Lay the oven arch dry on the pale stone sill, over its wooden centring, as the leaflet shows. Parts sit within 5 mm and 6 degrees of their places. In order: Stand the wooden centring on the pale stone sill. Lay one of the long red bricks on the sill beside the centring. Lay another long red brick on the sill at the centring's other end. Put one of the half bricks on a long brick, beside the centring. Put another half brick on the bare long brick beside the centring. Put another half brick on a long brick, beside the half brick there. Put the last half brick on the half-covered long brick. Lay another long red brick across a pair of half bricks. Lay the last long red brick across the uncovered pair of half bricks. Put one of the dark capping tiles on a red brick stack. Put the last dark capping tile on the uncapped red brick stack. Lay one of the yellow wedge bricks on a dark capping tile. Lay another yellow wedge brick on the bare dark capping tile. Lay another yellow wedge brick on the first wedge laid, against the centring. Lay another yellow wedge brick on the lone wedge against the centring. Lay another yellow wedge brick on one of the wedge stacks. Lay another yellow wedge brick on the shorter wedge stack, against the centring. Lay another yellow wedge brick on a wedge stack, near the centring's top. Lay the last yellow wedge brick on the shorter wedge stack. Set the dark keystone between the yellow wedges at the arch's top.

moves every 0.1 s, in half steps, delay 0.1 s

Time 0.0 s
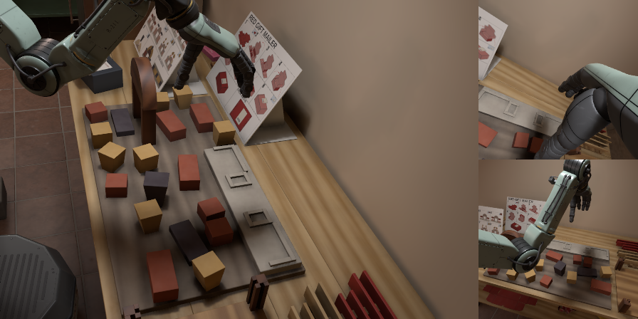C540 R504633468500600500599500517115t519487648i527625649m505626650r484626645e415636471

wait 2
Ri501500500m501500500r500488501
Ri502500500m502500500r500451492
Ri503500500m502500500r502430465
Rm502500500r503441438
Rr504473445
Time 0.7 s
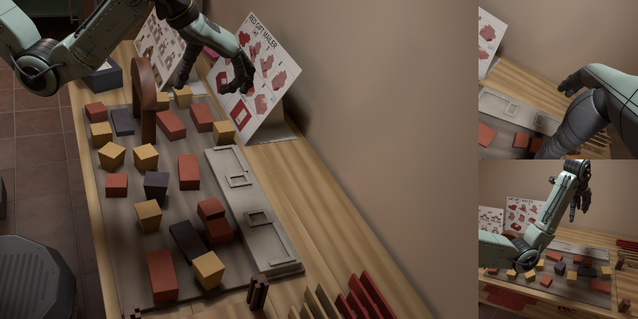C540 R504633468500600500599500517115t519487648i530625649m507626650r484562623e415636471

hold
Rr500500491
hold
R493502510
R486508525
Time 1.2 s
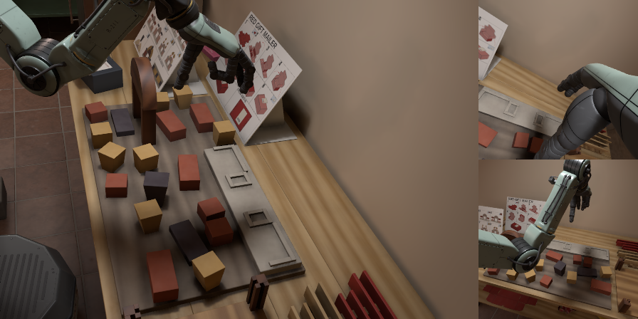C540 R503633468500600500599500517115t519487647i530625649m508626650r487548580e415636471

R474514545500498500500
R461518566500496500500i500499500
R454522579500496500500t500504501i500494501m500496500
R451526584500494500500t500507501i500491501m500493500
R451526584501494501500t500510501i500489500m500490500
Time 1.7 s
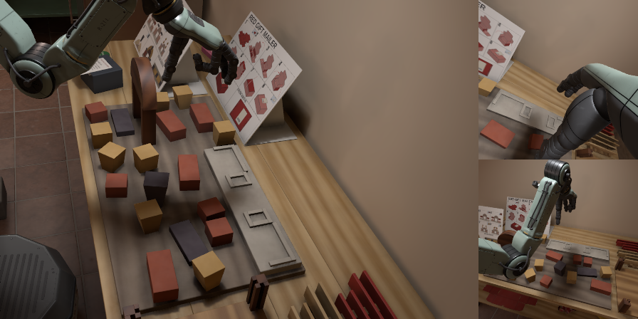C540 R494638484501600500598499520114t520489648i530621650m508623650r487548580e409643479

R451526584500492503500t500510500i500490500m500490500
R449526583499492501500t500510500i500490500m500489500
R448526584501494501500t500510500i500490500m500489500
R449524586501494501500t500511500i500496500m500489500
R449524586501492501500t500505500i500496500m500495500
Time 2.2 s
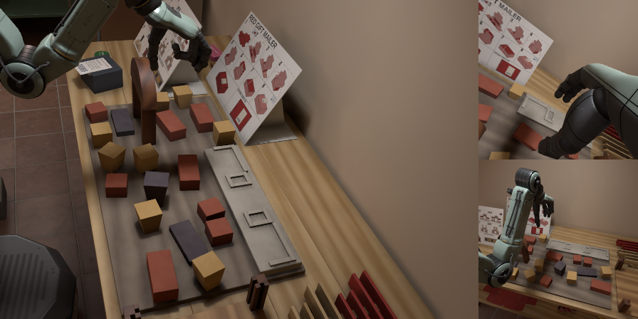C540 R480645507500600500597500526080t520505649i530604650m508606650r487548580e397651490

R451526584501492501500t500504500m500496500
R451526584500492500500
R451526584500494500500t500510500i500495500m500494499r500501497
R448526584501494501500t500501500i501499500m500499500r499500500
R451524581t500505500i500497500m500498500r500500499
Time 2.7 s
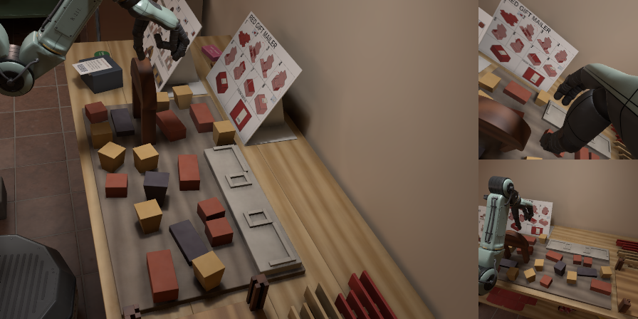C540 R466652531500600499595500532065t520515649i530599650m508599649r487549578e384657498

R457522576501496501500t500496500i500502500m500502501r500500502
R465518559m500502500
R475512541r500500501
R486508522
hold
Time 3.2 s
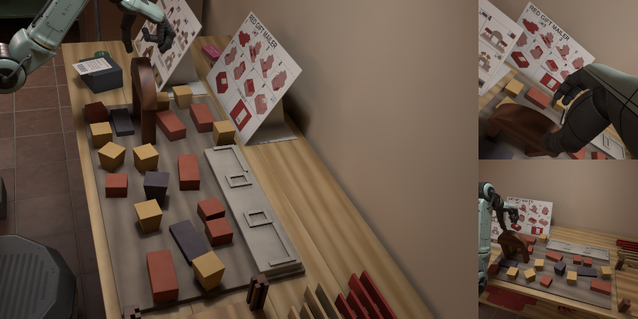C540 R456657547500600500594500534070t520512649i530601650m508601650r487549580e376659503

R500500500
hold
hold
R499500501
R497500503 B500500499
R497500503 B501500497
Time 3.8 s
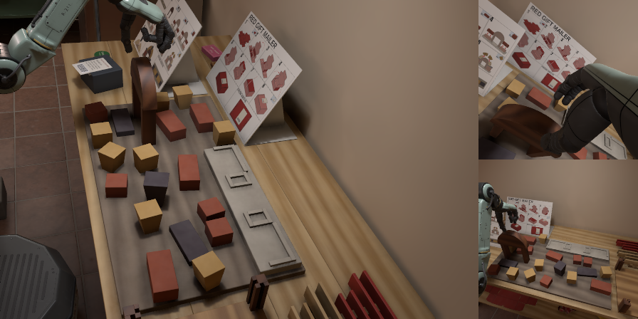C540 R456657548500600500594500534070t520512649i530601650m508601650r487549580e375659503

R496500501500498500500 B502500495
R494500503 B502500493
R493500507500498500500 B502500492
R490498510 B502500491
R487498513500496500500 B503500489
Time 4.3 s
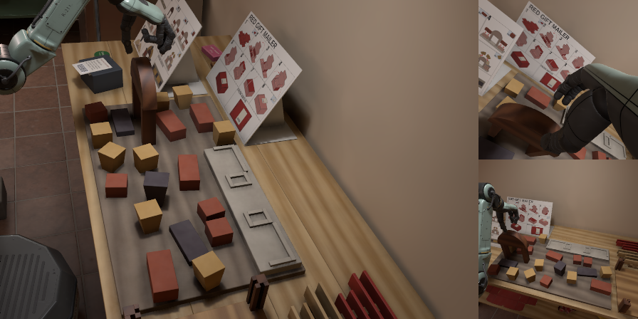C540 R456657546500600500594500534070t520512649i530601650m508601650r487549580e376660503

R484500515 B504500488
R486500517500496500500 B504500487
R484500521500496500500 B504500486
R480500522500494500500 B504500484
R477500522500494500500 B505500483
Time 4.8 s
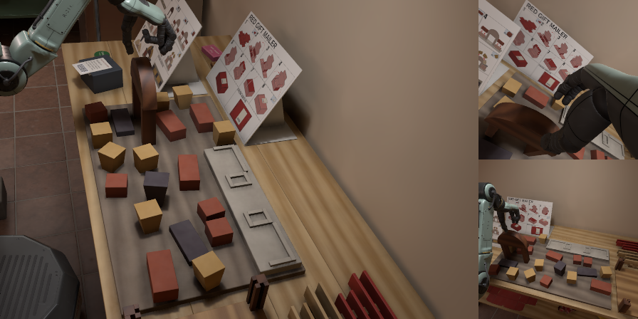C540 R457657545500600500595500532070t520512649i530601650m508601650r487549580e377660502

R474500525500494500500 B505500483
R476502527500494500500 B505500482
R474502531500494500500 B506500480
R473500532501492501500 B506500479
R473498532501492501500 B506500479
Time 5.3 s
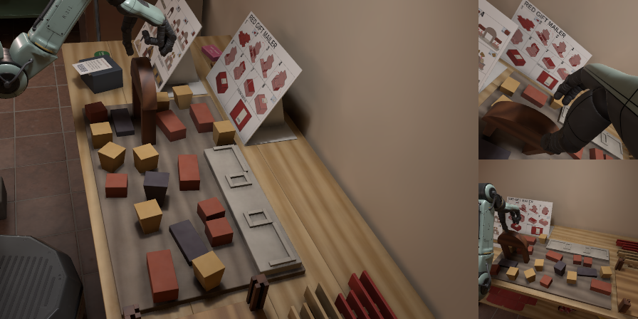C540 R457657544500600499595500531070t520512649i530601650m508601650r487549580e378661500

R471498534500492500500 B506500478
R468500536500492500500 B507500477
R468500536500492500500 B507500477
R468500539500490500500 B507500477
R467500541501490501500 B507500476
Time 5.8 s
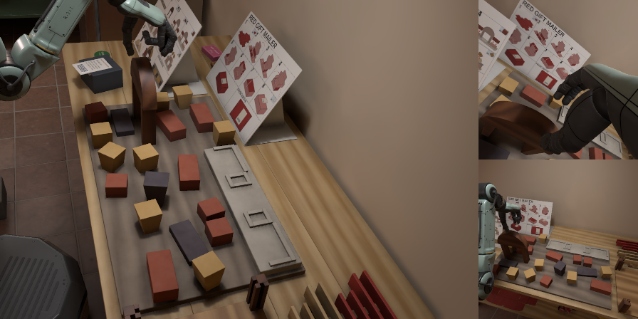C540 R458657543500600499595500530070t520512649i530601650m508601650r487549580e379661498

R466500539501490501500 B507500476
R467500541500490500500 B507500476
R467500541500490500500 B507500476
R467500541501490501500 B507500475
R467500541501492501500 B507500476
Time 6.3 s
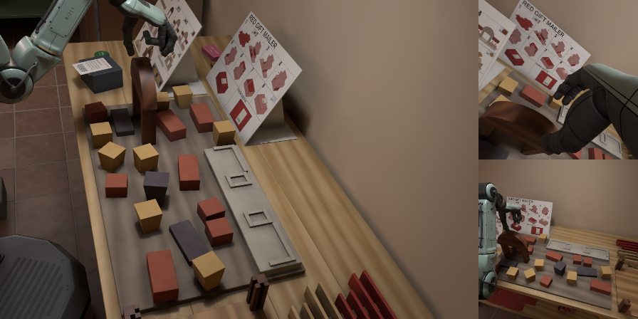C540 R458657543501600499595500531070t520512649i530601650m508601650r487549580e381661496

R467500541500492500500 B507500476
R465500542500490500500 B507500476
R465500542501490501500 B507500477
R467500541501490501500 B506500478
R468500539500490500500 B506500478
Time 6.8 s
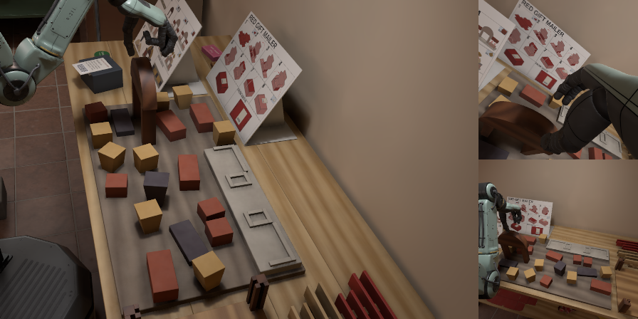C540 R458657543500600500595500530070t520512649i530601650m508601650r487549580e383662494

R468500536500490500500 B506500478
R468500536501492501500 B506500479
R471500536501492501500 B506500480
R473500535500492500500 B506500481
R474500534500492500500 B505500482
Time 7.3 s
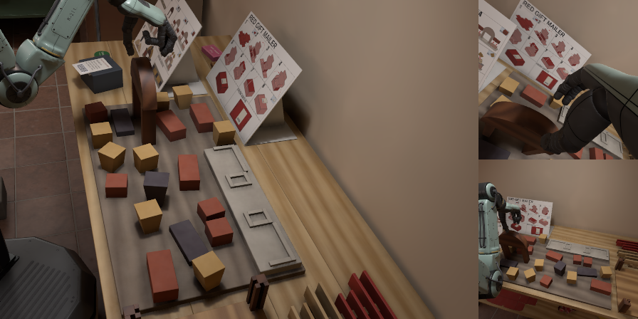C540 R458657544500600500595500531070t520512649i530601650m508601650r487549580e385662493

R474500534501492501500 B505500484
R474500531501492501500 B505500485
R477500528500492500500 B504500486
R480500525500494500500 B503500487
R481498524500494500500 B503500488
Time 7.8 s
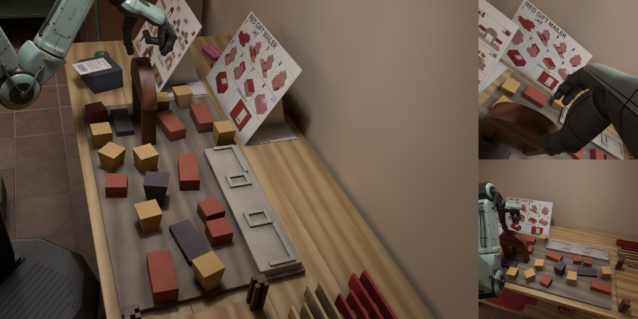C540 R457657545500600499595500532070t520512649i530601650m508601650r487549580e386662491

R483498522 B504500489
R486500520501496501500 B503500491
R488500517501494501500 B502500492
R488500514 B502500494
R488500514501498499500 B502500495
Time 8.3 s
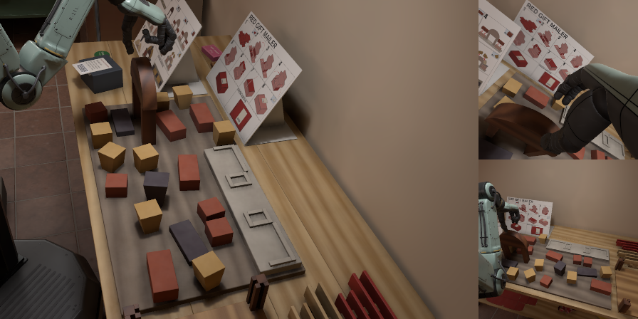C540 R457657546500600500594500533070t520512649i530601650m508601650r487549580e387662491

R491500511500498500500
R496500507500498500500 B500500498
R497500506500498500500
R496500504
R497498503
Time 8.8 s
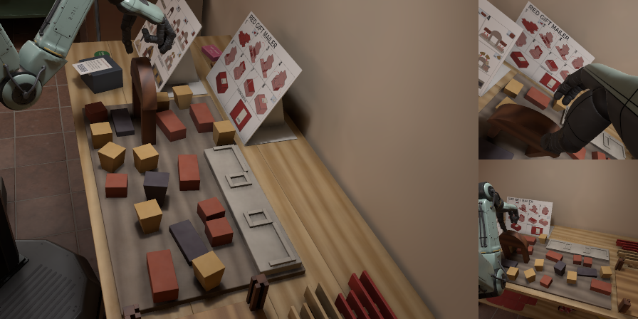C540 R456657547500600500594500534070t520512649i530601650m508601650r487549580e387662491

hold
R499500501
R499500501500498500500
R500500500
hold
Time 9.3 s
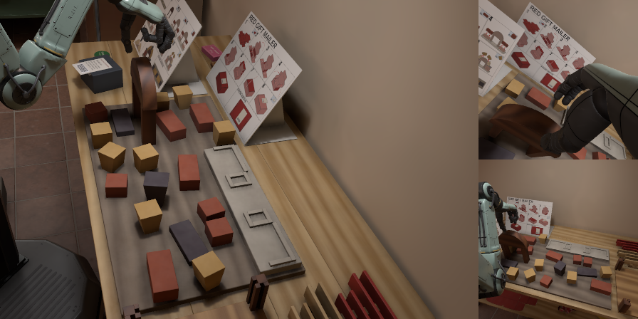C540 R456657547500600500594500534070t520512649i530601650m508601650r487549580e387662491

hold
R494516503
R490532507t500502500i500499500m500498500
R491546506t500505500i500495500m500495500
R497554503
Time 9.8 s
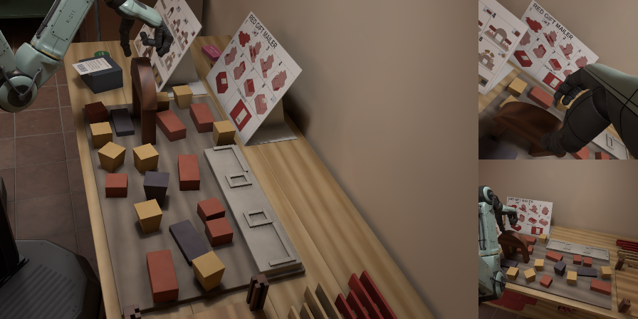C540 R455661548500600500594500535068t520513649i530600650m508600650r487549580e385662489

R499558501t500504500i500495500m500495500
R500556500t500504500i500495500m500495500
R499546499i500495500m500495500
R499534499t500504500i500495500m500495500
R500516500t500504500i500495500m500495500
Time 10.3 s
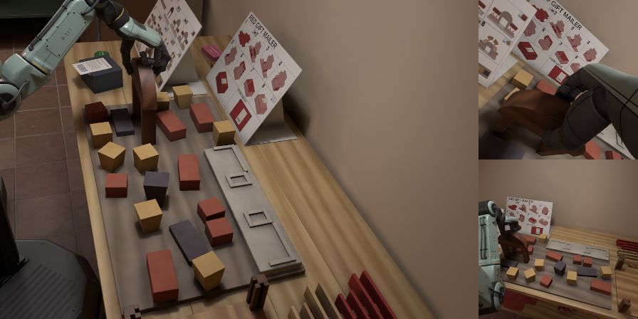C540 R454676549500600500594500535054t520519649i530592650m508592650r487549580e378664482

Rt500504500i500494500m500495500
R500500500t499504500i500494500m500495500
Rt499504500i500494500m500495500
Rt500505500i500494500m500495500
Rt500501500i500494500m500495500
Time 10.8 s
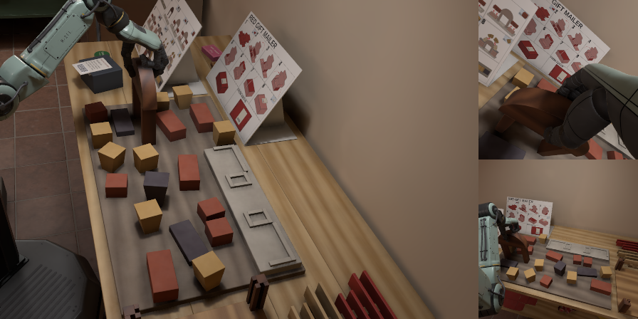C540 R454677549500600500594500535040t519524649i530583650m508584650r487549580e377664481

Ri500499500m500495500
Rt500506499i500496499m500498499
Rt501518497i499492498m500495498r500500497
Rt502528493i499487496m500491496r500500496
R500496500t503530492i498485496m500488496
R500480500t503530491i498484495m499487495r500500497
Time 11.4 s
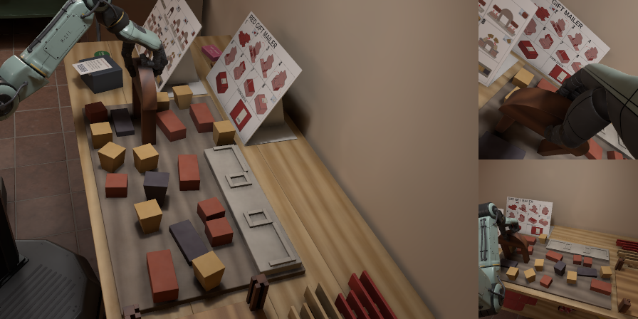C540 R454677549500600500594500534035t519527649i531580650m508581650r487549577e377664481

R501458499r500500497
R503434492t503529492r500500497
R509414480501502499500r500501497
R519414459r500501497
R528426437500500497500
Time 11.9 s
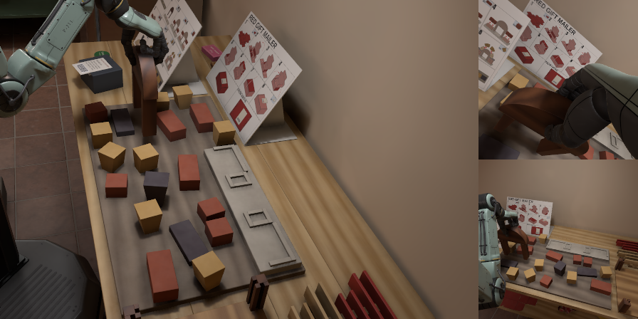C540 R455665547501600500594499534034t519527649i531580650m508581650r487549572e382663486

R535442421501500496500r500501497
R538456413501500496500
R541468410500500494500
R542476411r500501498
R549484413499500496500
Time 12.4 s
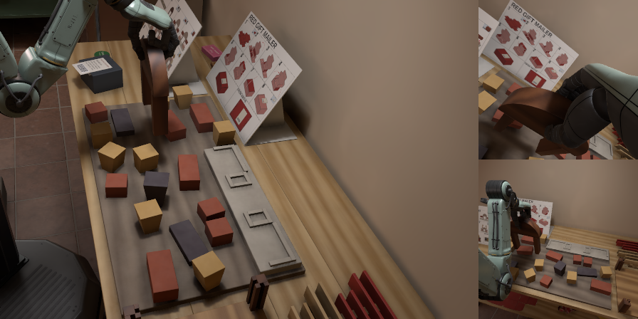C540 R465651526504600502594495534034t519527649i531580650m507581650r486550569e389662484

R556490417500500494500
R562496420500500494500
R566500425500500494500
R572504430500502494500
R576508435500502494500
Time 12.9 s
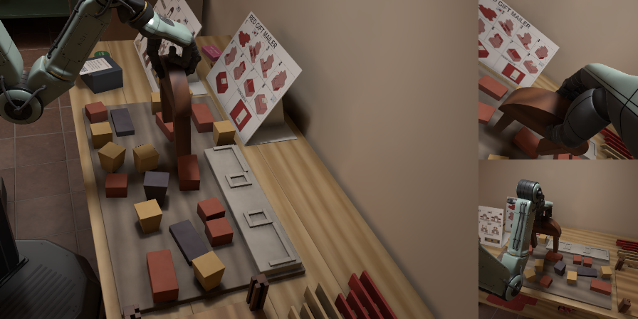C540 R481649503508600503593491535034t519527649i531580650m507581650r486551567e397661477

R579512440500500494500
R581516443501500496500
R581518446503500494500
R583518447502502493500
R583520450
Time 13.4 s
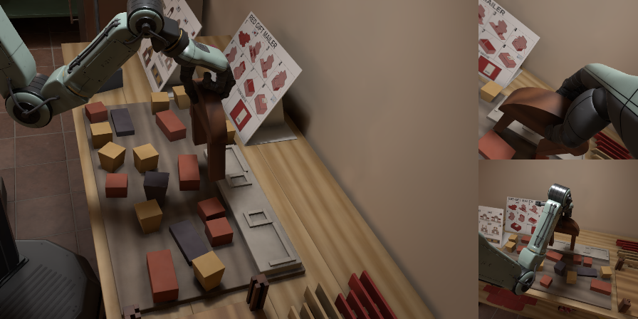C540 R504654486511599505593488534034t519527649i531580650m507581650r486551567e407658471

R581520452500500494500
R574526456500500494500
R564530463500500494500
R540530478
R517526492
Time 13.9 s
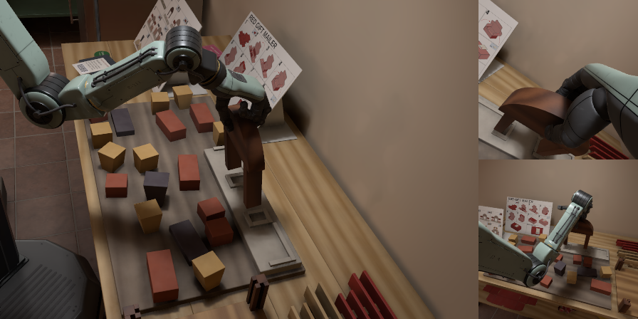C540 R525662473514599506593485534034t519527649i531580650m507581650r486551567e417653465

R501516501
hold
hold
hold
hold
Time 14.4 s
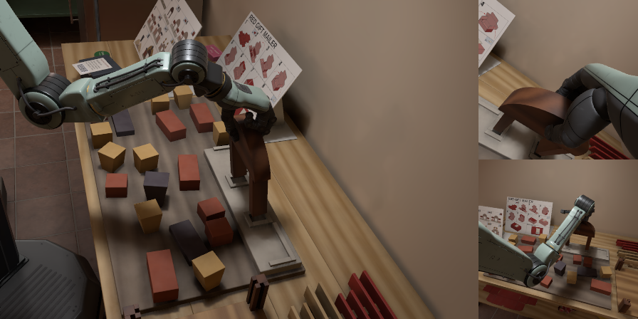C540 R527666472515599506593484534034t519527649i531580650m507581650r486551567e416653465

R504500499
R509506497
R506510497
R500510500
R497512500
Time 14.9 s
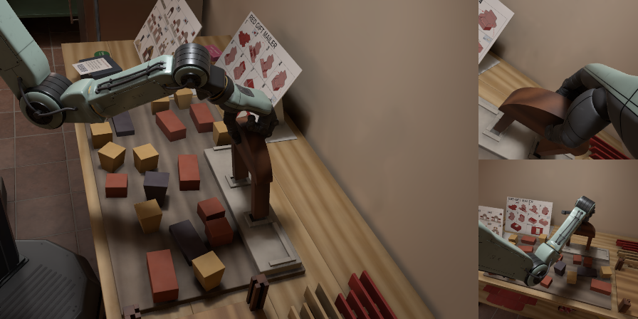C540 R529668471515599506593484534034t519527649i531580650m507581650r486551567e417653465

R494510500499500499500
R493506504496502499500
R496500510493502501500
R511498514491500511500
R531498515493500518500
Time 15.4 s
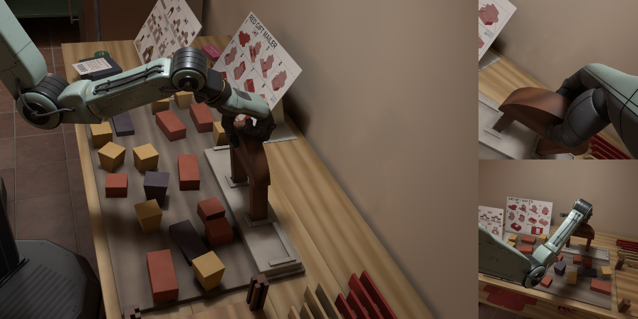C540 R528671472515599503593485534034t519527649i531580650m507581650r486551567e415654466

R539500515493500518500
R534502512493500515500
R517500509496500510500
hold
hold
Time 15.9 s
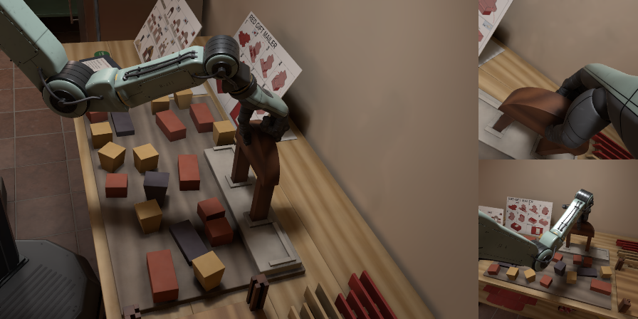C540 R535672475500600496594501534034t519527649i531580650m507581650r486551567e428645468

hold
R500504500t502522495i499488497m500490497
Rt501508499i500496499m500496499
R499504501t500499500i500501500m500501500
hold
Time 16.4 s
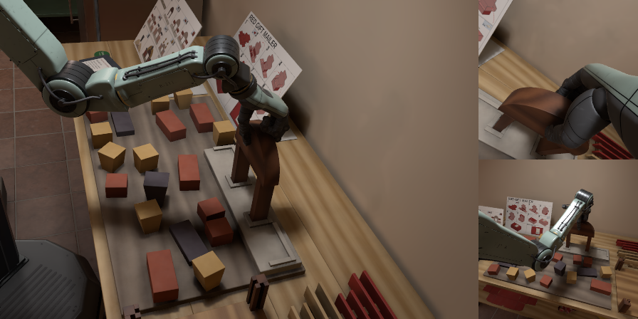C540 R535672475501600497594500534035t519526649i531580650m508581650r486551567e428646468

Ri500501500m500501500
Rt501500500i500501500m500501500
Rt501498500i500503500m500503500
Rt501495500i500508500m500507500r500498503
Rt501492500i500510500m500510500r500498506
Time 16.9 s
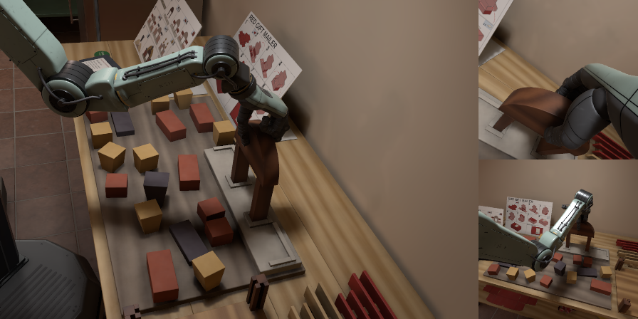C540 R535672475501600496594500534041t519523649i531584650m508584650r486551567e428646468

Rt500494500i500509500m500508500r500498511
Rt500498500r500499510
Rr500500507
R500498500t500501500r500500508
R500482500r500500507
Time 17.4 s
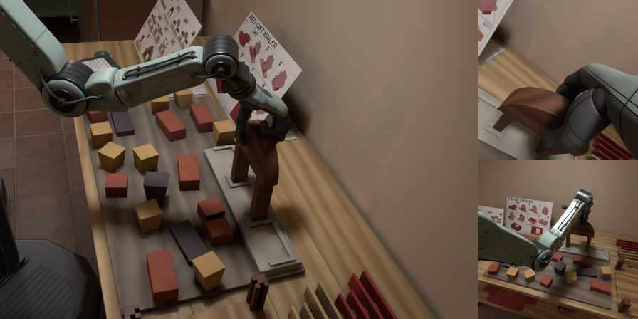C540 R535672475501600496594500534057t520518649i531594650m508593650r487548579e428646468

R500460500
R496434501r500500498
R486418508500502500500t500499500i500501500m501502500r500500495
R457428522496506499500t500495500i500505500m501506500
R432452536493510498500t500493500i500507500m500508500
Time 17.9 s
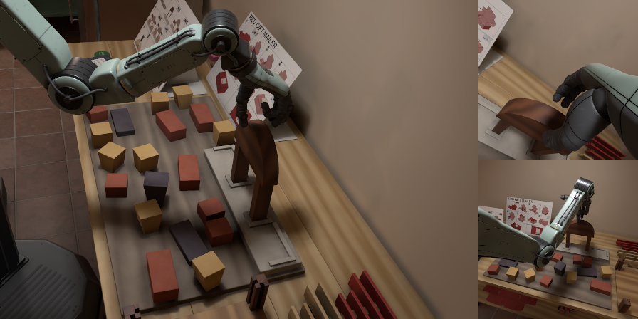C540 R533657476502600496595500533058t520518649i531595650m508594650r487548581e431643468

R417490544493510498500i500506500m500506500r500500499
R413522546492510500500
R416548543492510500500
R425564540493510498500
R432576536494508500500
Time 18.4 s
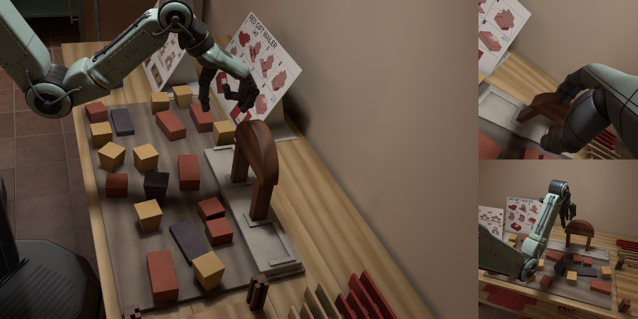C540 R511660488504599489597499523071t519511649i531601650m508601650r487548580e415654476

R439580532494508500500
R450588526494506500500
R459594521496504501500
R469598517497504500500
R479600512
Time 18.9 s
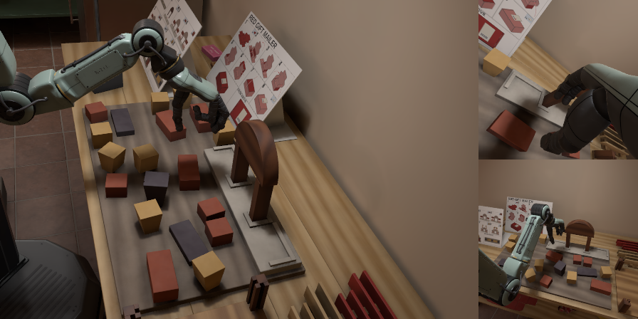C540 R496684495503599484599500517071t519511649i531601650m508601650r487548580e392662477

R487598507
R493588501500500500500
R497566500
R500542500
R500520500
